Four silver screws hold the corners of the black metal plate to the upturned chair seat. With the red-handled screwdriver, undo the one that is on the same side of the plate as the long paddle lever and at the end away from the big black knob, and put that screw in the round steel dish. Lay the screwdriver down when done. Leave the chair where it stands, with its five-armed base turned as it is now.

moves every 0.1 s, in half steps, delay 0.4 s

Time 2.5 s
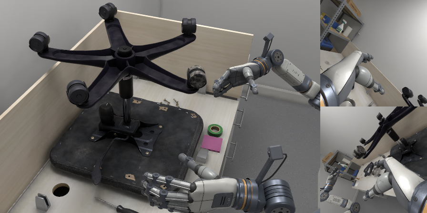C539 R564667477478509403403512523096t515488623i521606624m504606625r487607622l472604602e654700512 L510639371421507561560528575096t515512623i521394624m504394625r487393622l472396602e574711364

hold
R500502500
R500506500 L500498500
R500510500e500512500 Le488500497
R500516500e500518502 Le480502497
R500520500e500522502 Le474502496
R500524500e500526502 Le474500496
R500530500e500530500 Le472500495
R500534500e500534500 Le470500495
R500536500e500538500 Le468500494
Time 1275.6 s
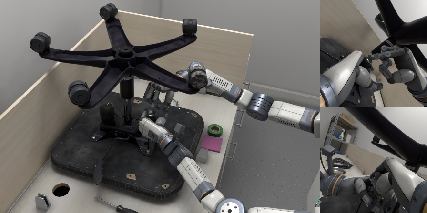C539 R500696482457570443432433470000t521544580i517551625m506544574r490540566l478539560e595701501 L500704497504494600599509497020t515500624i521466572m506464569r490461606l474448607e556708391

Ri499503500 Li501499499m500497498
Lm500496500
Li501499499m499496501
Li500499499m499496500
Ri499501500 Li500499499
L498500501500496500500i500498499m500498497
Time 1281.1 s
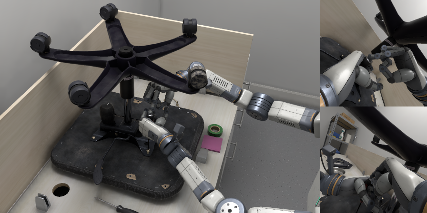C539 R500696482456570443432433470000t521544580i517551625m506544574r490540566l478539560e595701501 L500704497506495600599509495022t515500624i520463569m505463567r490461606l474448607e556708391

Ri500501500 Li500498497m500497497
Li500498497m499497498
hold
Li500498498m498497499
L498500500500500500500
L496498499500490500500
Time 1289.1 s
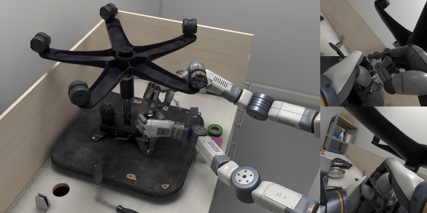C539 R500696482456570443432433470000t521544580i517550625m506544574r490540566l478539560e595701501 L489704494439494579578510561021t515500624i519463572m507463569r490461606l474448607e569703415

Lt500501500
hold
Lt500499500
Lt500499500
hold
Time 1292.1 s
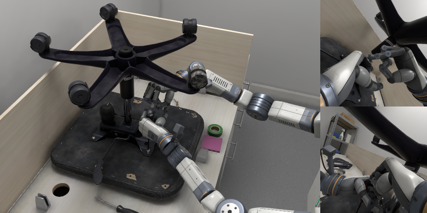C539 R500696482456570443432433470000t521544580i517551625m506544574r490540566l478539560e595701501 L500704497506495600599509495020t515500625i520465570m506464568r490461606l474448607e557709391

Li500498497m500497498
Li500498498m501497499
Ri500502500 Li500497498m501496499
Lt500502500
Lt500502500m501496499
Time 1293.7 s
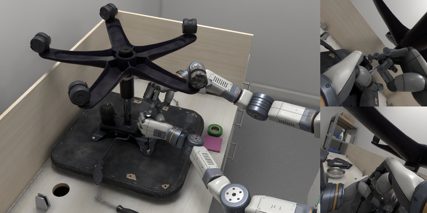C539 R500696482456570443432433470000t521544580i517550625m506544574r490540566l478539560e595701501 L492704496458494590590509543026t515501624i520459566m507460565r490461606l474448607e560706401

hold
hold
Li500502503m500500506
L500500500t500499500m500499507
Lt499503499i500501503m500499507
Lt499502500i500501504m500499507
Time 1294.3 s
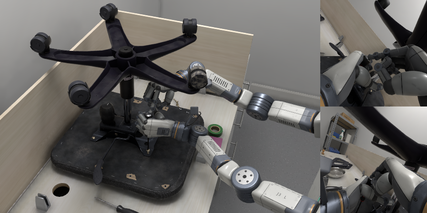C539 R500696482456570443432433470000t521544580i517550625m506544574r490540566l478539560e595701501 L489704494438495579578509562026t515501624i520459566m507460565r490461606l474448607e569703415

Ri499503500 Lt500499500i500502503m500502504
Ri499504500 Lm500504501
Li499503501m500504499
Lt500502500i499503501
Lt500502500i498504500m500501499
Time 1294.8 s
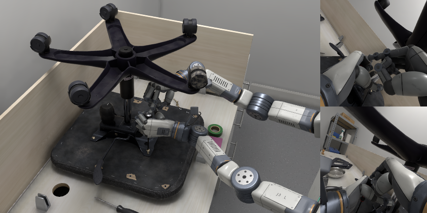C539 R500696482456570443432433470000t521544580i517549625m506544574r490540566l478539560e595701501 L489704494439495579578509562027t514503624i520462571m507460575r490461606l474448607e569704415

Lt500499500i499503501
Ri499504501 Li499501500
Ri499505501 Li501499500
Ri499506501 L501500502500502500500t500501500i502496500
L507500506500518500500t500501500i502495501e471504460
L513500507500538500500t500501500i502495501
L519500505500556500500t500499500i501497500
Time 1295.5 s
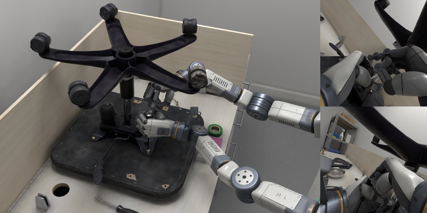C539 R500696482456570443432433470000t521544580i517549625m506544574r490540566l478539560e595701501 L489704494439495579578509562020t515500624i518466573m507464574r490461606l474448607e569704415

L527498507500570500500i499501499
L526500504500562500500i497504498
L518500502500542500500t500502500i497505499
L514502501500530500500t500501500i497505498
L513500499500528500500t500499500i498504499e497508487
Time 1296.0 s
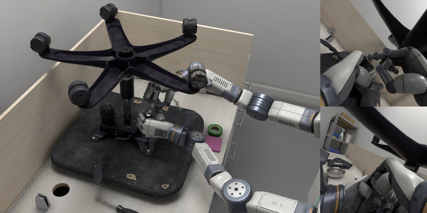C539 R500696482456570443432433470000t521544580i517551625m506544574r490540566l478539560e595701501 L494704496467495594594509534023t515500624i521460574m507464574r490461606l474448607e558706397

Ri499504501 L508500500500518500500t500499500i500503499e499504494
Li502500500e500502498
Ri499503500 Lt500502500i503496501
Lt500501500i503495502
Ri500502500 L500500500500500500500t500499500i502496500m499500494
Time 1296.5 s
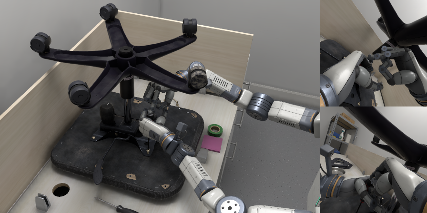C539 R500696482456570443432433470000t521544580i517551625m506544574r490540566l478539560e595701501 L500703497502495600600509498019t515500624i517467572m506464574r490461606l474448607e556707391

Lt500499500i501498498
Lm499499495
Li500499499m499499494
Ri499502500 Lt500501500m499500494
Lm499500493
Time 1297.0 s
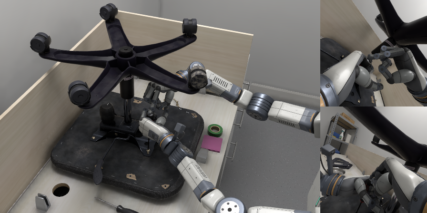C539 R500696482456570443432433470000t521544580i517551625m506544574r490540566l478539560e595701501 L500704497503495600600509497022t515501625i521463573m506464573r490461606l474448607e556707391

Lt500499500
Lt500499500i501499499
Lm500498497
Lt500502500m501497499
Lm501496501
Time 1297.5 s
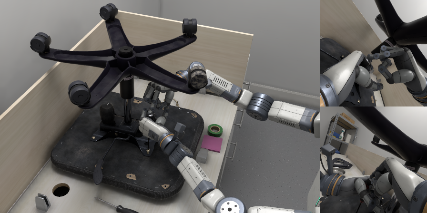C539 R500696482456570443432433470000t521544580i517551625m506544574r490540566l478539560e595701501 L500703497503495600600509497022t515501625i521461572m505465567r490461606l474448607e556707391

Lt500500499i500499500m501495501
Lt500499500i500498499
L498500500500498500500m500497499
L494500501502486500500t500501500m499498496
L487500501502472500500t500502500m498500493
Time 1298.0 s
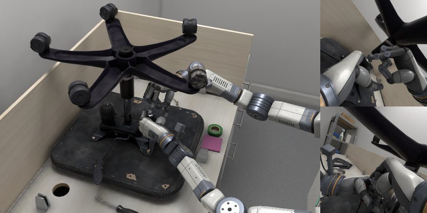C539 R500696482456570443432433470000t521544580i517551625m506544574r490540566l478539560e595701501 L500704497503495600600509497024t515501625i522461571m506463569r490461606l474448607e556707391

Ri499502500 L480502499500454500500t500499500m498500493
L472502497500436500500
L472504495500432498500m501498497
L477504492500440498500t500503500m502497498
L482504491500450500500t500503500
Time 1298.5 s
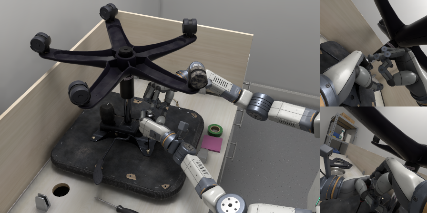C539 R500696482456570443432433470000t521544580i517550625m506544574r490540566l478539560e595701501 L497703497483494598598510517026t515502624i522459570m505463567r490461606l474448607e557705394

Ri499502500 L489504495500470500500t500501500
Lt500498500m500497498
Ri499503500 L499502498502498500500m499497498
hold
hold
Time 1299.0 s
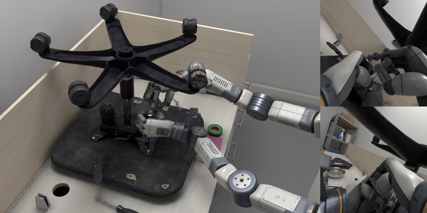C539 R500696482456570443432433470000t521544580i517550625m506544574r490540566l478539560e595701501 L490704495440495580579510560026t515502625i522459570m507462567r490461606l474448607e566704412

Ri499504501 Li500502502m500501504
Li500502503m501501505
Lt500504499m501500506
Ri499503500 Lt500503500m500501505
Lt500500499i499502501m499502503
Lt500497500i498504500m499502500
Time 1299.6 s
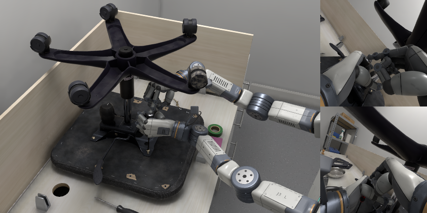C539 R500696482456570443432433470000t521544580i517550625m506544574r490540566l478539560e595701501 L489704494438495578578509562024t515500625i522460572m506462569r490461606l474448607e569703415

Li498504500
L500500502t500501500m500501499
Ri499504501 Lt500501500
Lt500499500i500501500
Lt500499500
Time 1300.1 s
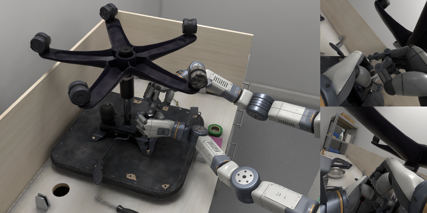C539 R500696482456570443432433470000t521544580i517550625m506544574r490540566l478539560e595701501 L489704494439495579578509562021t515501624i521464574m506464575r490461606l474448607e569703415

Ri499503500 Lt500499500
L502500500500502500500
L507500504500518500500t500501500e469504459
L513500507500538500500t500501500
L519498507500556500500t500499500
Ri499504501 L527498507500568500500t500499500
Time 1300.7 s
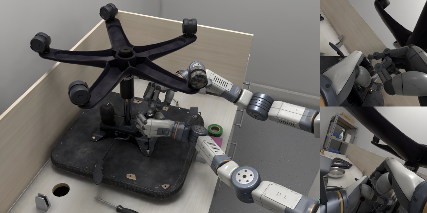C539 R500696482456570443432433470000t521544580i517550625m506544574r490540566l478539560e595701501 L489704494439495579578509561019t515500624i520466574m506465574r490461606l474448607e569703415

L526500504500560500500
L516502500500544500500
L513502499500532500500
Ri500502500 L511500498500528500500e497506485
Ri500501500 L508502500500522500500e500504492
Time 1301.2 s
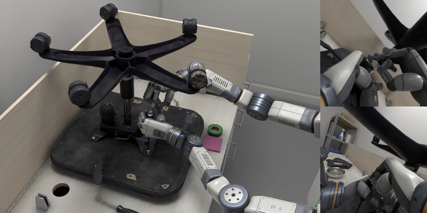C539 R500696482456570443432433470000t521544580i517550625m506544574r490540566l478539560e595701501 L495704497473495596596509527019t515500624i520466574m506465574r490461606l474448607e558705397

Le501504496
hold
hold
hold
Ri499503500
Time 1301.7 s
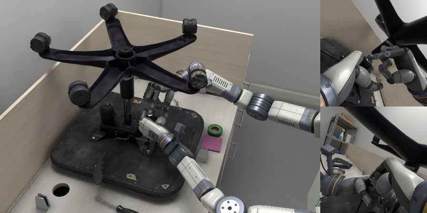C539 R500696482456570443432433470000t521544580i517551625m506544574r490540566l478539560e595701501 L500704497504495600599509496019t515499624i520466574m506465574r490461606l474448607e556706391

Li500499497m500499495
L500500500
Li500498497m500499495
Li500498497m500498496
Li500498497
Li500498497m500498497
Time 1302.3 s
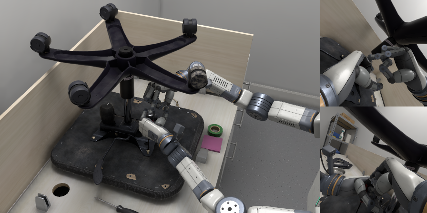C539 R500696482456570443432433470000t521544580i517550625m506544574r490540566l478539560e595701501 L500704497505494600599509495019t515499624i520465572m506465571r490461606l474448607e556707391

Ri499503500 Li500498497m499498497
Li500498498m499498497
Ri499503500 Li500498498m499498497
Li500497498m500498497
Lm500497497
Lt500501500i500498498
Li500498497m501497498
L498500500500500500500
L496498499500490500500
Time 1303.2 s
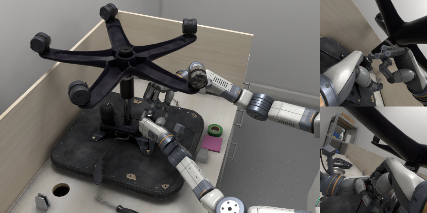C539 R500696482456570443432433470000t521544580i517551625m506544574r490540566l478539560e595701500 L500704497505495600599509496024t515500624i520460566m505461564r490461606l474448607e556707391

Ri499501500 L492498500500478500500t500499500i501498498m499499499e502498507
L487500501500470500500t500502500m499498499
L484500500500458500500t500502500m499497498
L476500498500440500500t500499500
L472500495498434500500i500498497
Ri500501500 L477500492498440500500
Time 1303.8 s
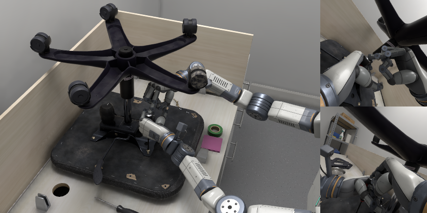C539 R500696482456570443432433470000t521544580i517551625m506544574r490540566l478539560e595701501 L498704497494494600599509506025t515500624i520460565m505461565r490461606l474448607e556706392

L482500491500450500500
L489500495500470500500
hold
hold
Ri499503500
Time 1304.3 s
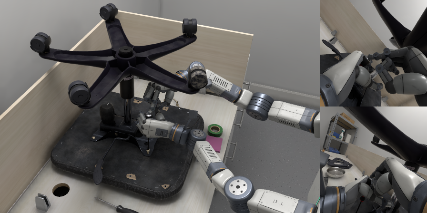C539 R500696482456570443432433470000t521544580i517550625m506544574r490540566l478539560e595701501 L490704495443495582581509558024t515499624i521459564m505461564r490461606l474448607e567704412

R500500500 Lt500503500i500502503m500501505
Lt500502500m500500506
R500502498 Lt501500500i500502504m500499507
Lt500498500i500501503m501499507
Li500502503m501500505
Ri499504501 Lt499502500m500503502
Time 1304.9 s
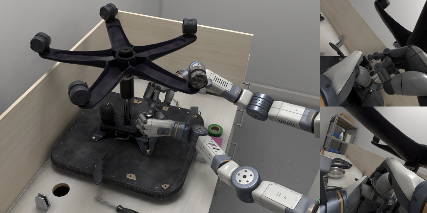C539 R500696482456570443432433470000t521544580i517550625m506544574r490540566l478539560e595701501 L489704494439495579578509562024t515500624i521460565m505461565r490461606l474448607e569703415

Li500502502m500504500
Lt500500499i499502502m499504498
Ri499502500 Lt501498500i499502502
R498500500 Li499503502
Lt500501500
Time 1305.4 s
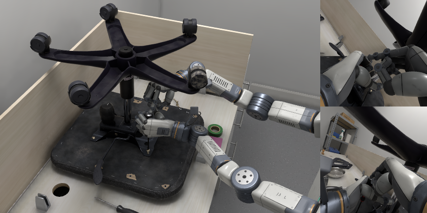C539 R500696482456570443432433470000t521544580i517550625m506544574r490540566l478539560e595701501 L489704494439495579578509561023t515501625i521463571m506462575r490461606l474448607e569703415

Li500503501
R500502500i499504501 Lt499500500i500501500
L502502500500502500500t500499500i501500500
L505500503500516500500i501497499
L513500507500536500500i501496500
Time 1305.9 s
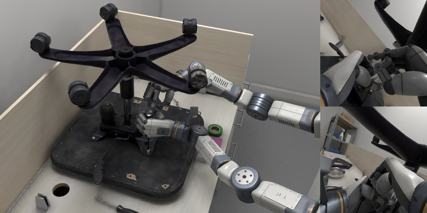C539 R500696482456570443432433470000t521544580i517549625m506544574r490540566l478539560e595701501 L489704494439495579578509561019t515500624i519467574m505465573r490461606l474448607e569703415

R499502498i499503500 L519500507500554500500i500496500e446512411
L527498507500570500500i500497499e449502405
L526500504500562500500i499500499e466494430
L520502503500544500500i498503499
Ri499504501 L514500501500532500500i498505498
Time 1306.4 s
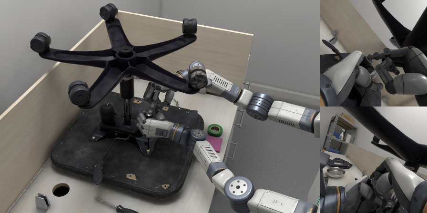C539 R500696482456570443432433470000t521544580i517550625m506544574r490540566l478539560e595701501 L492704496454495589588509546019t515500624i520465574m505465573r490461606l474448607e564706408

Ri499505501 L512500501500528502500i499505498
L508502500500522500500t500501500i501505499
L504504499500512500500t500501500i502502501e503508497
Ri499505501 Lt500499500i503499502
Lt500499500i502495502
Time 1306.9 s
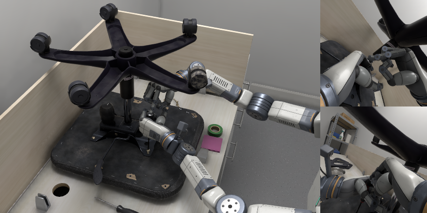C539 R500696482456570443432433470000t521544580i517549625m506544574r490540566l478539560e595701501 L499703497497494600600509503019t515500624i519467572m505465573r490461606l474448607e556706392

Li501495502
Ri499505501 L500500500500500500500i499495501m501499495
Ri499505501 Li498496499
Li498498497
Li497500494m500498496
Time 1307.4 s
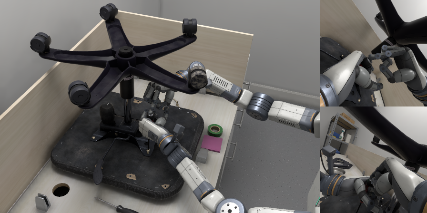C539 R500696482456570443432433470000t521544580i517550625m506544574r490540566l478539560e595701501 L500704497505495600599509495019t515499624i522466574m505465573r490461606l474448607e556708391

Li498501493m500499495
hold
Lm500498496
Ri499503500
Lt500501500m500497499
hold
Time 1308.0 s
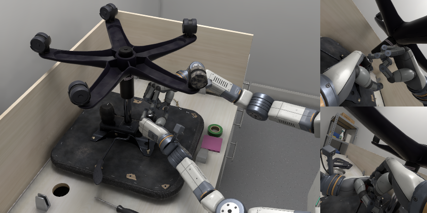C539 R500696482456570443432433470000t521544580i517551625m506544574r490540566l478539560e595701500 L500704497506495600599509495020t515499624i518463569m506465567r490461606l474448607e556708391

hold
L496498501502490500500
Ri499502500 L491498502502478500500
L489500502500474500500
L487500501498468500500
L478498499500450500500
L472500495500434500500
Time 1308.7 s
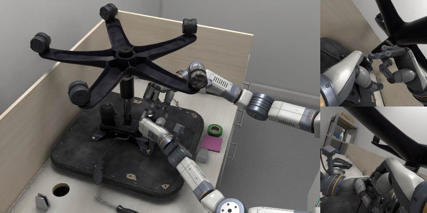C539 R500696482456570443432433470000t521544580i517551625m506544574r490540566l478539560e595701501 L500704497503494600600509498022t515501624i518463568m505464567r490461606l474448607e556708391

L475502494498436500500t500499500m500497497
R500502500 L479502493498444500500
L487500493500460500500t500501500
L495500497t500501500
Lt500499500
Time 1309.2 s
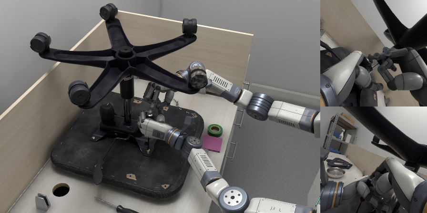C539 R500696482456570443432433470000t521544580i517550625m506544574r490540566l478539560e595701501 L493704496464494593593509537022t515501624i518464568m505463567r490461606l474448607e560706401

Lt500499500
hold
Ri499504501 Lt500502500i500502503m500500506
Lt500501500m500499507
Lt500499500i500501504m500499508
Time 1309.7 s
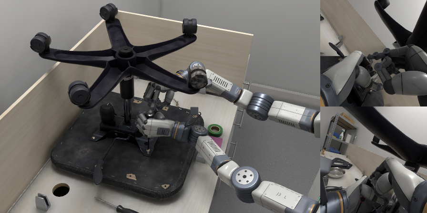C539 R500696482456570443432433470000t521544580i517550625m506544574r490540566l478539560e595701501 L489704494439494579578509561021t515500624i518463567m505463567r490461606l474448607e569703415

Ri499503500 Lt500499500i500502503m500501504
Li500502503m500503502
Ri500502500 Lt500502500i501501502m500503500
Lt500501500m500502499
Lt500499500i501499501
Lt500499500
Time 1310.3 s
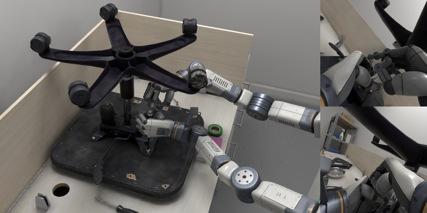C539 R500696482456570443432433470000t521544580i517551625m506544574r490540566l478539560e595701501 L489704494439494579579509561020t515500624i518466572m505463575r490461606l474448607e569704415

Ri499504501 Lm500500499
hold
Lt500501500
Ri499503500
L503500503500510500500t500499500
L511500507500528500500t500499500i501500500
L517500506500546500500e446508417
L523498506500564500500t500501500e447504405
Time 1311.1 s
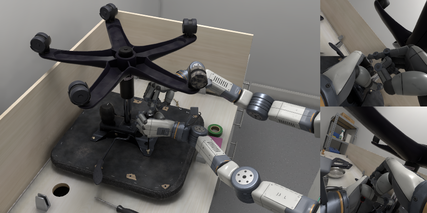C539 R500696482456570443432433470000t521544580i517550625m506544574r490540566l478539560e595701501 L489704494439494579579509561020t515501625i519466574m505465574r490461606l474448607e569704415

L525500506500566500500t500501500e462500421
L522502501500550500500t500500499
L515500499500534500500t500499500
L511500498500528500500
L510500500500526500500t500501500
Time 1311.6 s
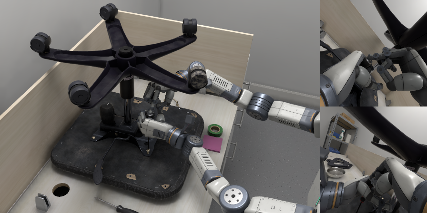C539 R500696482456570443432433470000t521544580i517550625m506544574r490540566l478539560e595701501 L495704497473494596596509527019t515500625i520466574m505465574r490461606l474448607e559706400

L506502499498518500500
L500504498t500500499
Lt500499500
hold
hold
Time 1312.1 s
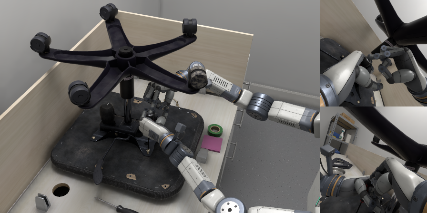C539 R500696482456570443432433470000t521544580i517550625m506544574r490540566l478539560e595701501 L500704497505495600599509496019t515500624i520466574m505465574r490461606l474448607e556708391

hold
Li500498496m500499494
Lm500499495
Lm500499495
Li500498497m500498497
Li500498497m500498497
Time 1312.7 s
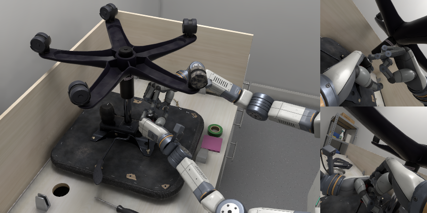C539 R500696482456570443432433470000t521544580i517550625m506544574r490540566l478539560e595701501 L500704497505495600599509495018t515499624i520466574m505465574r490461606l474448607e556709391

Li500498497m500498497
Ri499503500 Li500498497m500498497
Li500498497m500497497
Li500498498
Li500498498m500497498
Li500498498
Lt500501500i500498498m500497499
L500498500i500498498
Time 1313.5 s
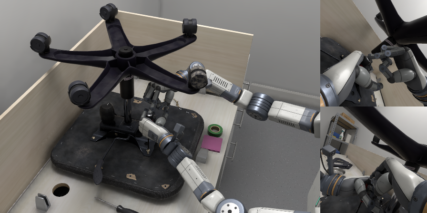C539 R500696482456570443432433470000t521544580i517551625m506544574r490540566l478539560e595701500 L500704497505495600599509496023t515499624i520461566m505462565r490461606l474448607e557709391

L496498499502490500500i500498497
L492498500502478500500
L489498502500474500500
Ri500501500 L485500501500464500500
L476500498500444500500
L472500495498434500500
L477500494498438500500
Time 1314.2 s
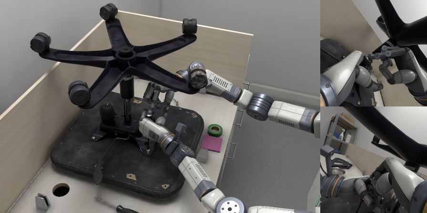C539 R500696482456570443432433470000t521544580i517551625m506544574r490540566l478539560e595701501 L499704497494494600599509506025t515501624i520460565m505461565r490461606l474448607e556706393

L479500493500448500500
L487500495500466500500
L497500497
hold
hold
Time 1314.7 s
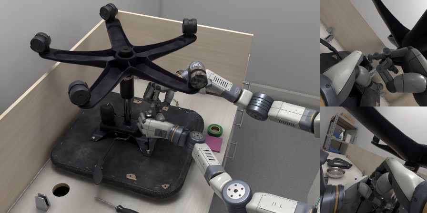C539 R500696482456570443432433470000t521544580i517550625m506544574r490540566l478539560e595701501 L491704496451495587587509549025t515500624i520460565m505461565r490461606l474448607e563705406

Ri499503500 Lt500502500i500501502m500502504
Lt500499500i500502503m500500506
Ri499504501 Li500502503m500499507
Li500501504m500499508
Lt500503500i500501504m500502504
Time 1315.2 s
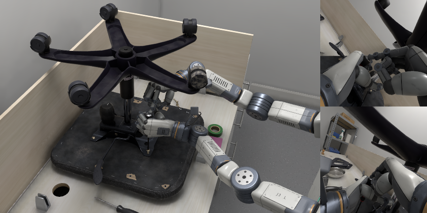C539 R500696482456570443432433470000t521544580i517550625m506544574r490540566l478539560e595701501 L489704494439494579578509561025t515500624i520460565m505461565r490461606l474448607e569704415

Ri499503500 Lt500503500i500502503m500503501
Lt500501500i500503502m500503499
Lt500498500i499504500m500502499
Li499504500
Lt500502500i498503500
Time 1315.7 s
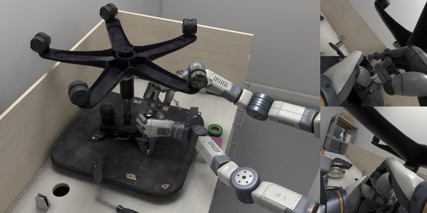C539 R500696482456570443432433470000t521544580i517550625m506544574r490540566l478539560e595701501 L489704494439494579579509561023t515500624i520462570m505461575r490461606l474448607e569704415

Lt500501500i499502502
Ri499504501 Lt500499500i499501504
Ri499505501 L500502502500502500500i501499504
L505500505500518500500i502496503
L513500507500536500500i502495502e454510429
L519500505500556500500t500501500i502496500e443504406
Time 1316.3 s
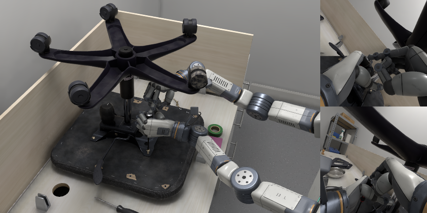C539 R500696482456570443432433470000t521544580i517549625m506544574r490540566l478539560e595701501 L489704494439494579579509561020t515502625i518468573m505465574r490461606l474448607e569704415

L527500507500570502500t500501500i500500497
L526500504500560500500t500500499i499502495
L518500500500542500500t500499500i498503496
L514500501500532500500i497504497
L512500501500528500500t500500501i497504497
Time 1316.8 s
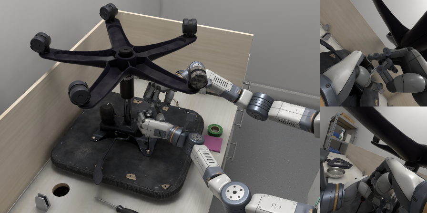C539 R500696482456570443432433470000t521544580i517550625m506544574r490540566l478539560e595701501 L495704497473494596596509527021t515500625i521463576m505465574r490461606l474448607e558705398

Ri499505501 L508502500498522500500t500501500i498504499e502512492
Lt500500499i500501501e501504496
Lt500500499i503498503
Ri499505501 L500502500i503496503
Li503495502
